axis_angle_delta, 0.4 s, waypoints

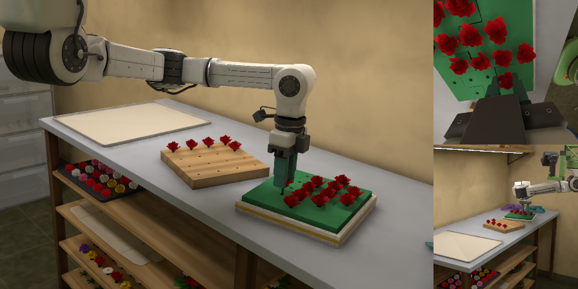R 773 -198 78, 0 0 -100, -98 -19 0, 29. Base. Camera 9 -755 484, 66 67 -33, 73 -69 4

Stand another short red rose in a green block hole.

position: 0.0 0.1 -1.6; rotation: 0.03 0.30 -0.95 0.5; gripper: 4.4
base: 0.0 0.0 0.0
